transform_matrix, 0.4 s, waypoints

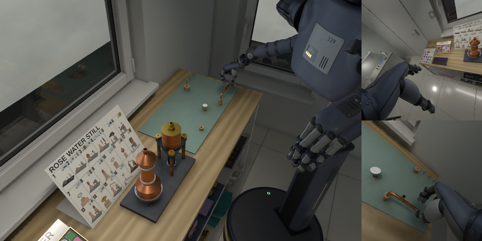R 72 -608 113, 0 0 -100, 67 -74 0, 24, tips 15 27 125, 24 66 125, 7 67 126, -10 40 66, -21 39 59. L 410 351 639, 0 0 -100, -100 0 0, 96, tips 15 12 123, 21 -106 124, 4 -106 125, -13 -107 122, -28 -104 102. Base. Camera 810 645 1077, -26 -70 -66, -94 33 2
right matrix: 0.740 0.672 0.003 0.072 0.672 -0.740 0.001 -0.608 0.003 0.001 -1.000 0.113; gripper: 0.024; thumb: 0.015 0.027 0.125; index: 0.024 0.066 0.125; middle: 0.007 0.067 0.126; ring: -0.010 0.040 0.066; little: -0.021 0.039 0.059
left matrix: 0.003 -1.000 -0.002 0.410 -1.000 -0.003 -0.003 0.351 0.003 0.002 -1.000 0.639; gripper: 0.096; thumb: 0.015 0.012 0.123; index: 0.021 -0.106 0.124; middle: 0.004 -0.106 0.125; ring: -0.013 -0.107 0.122; little: -0.028 -0.104 0.102
base: 0.000 0.000 0.000

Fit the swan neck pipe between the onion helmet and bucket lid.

right matrix: 0.740 0.672 0.003 0.072 0.672 -0.740 0.000 -0.608 0.002 0.002 -1.000 0.080; index: 0.024 0.066 0.126; middle: 0.007 0.066 0.126; little: -0.022 0.039 0.059
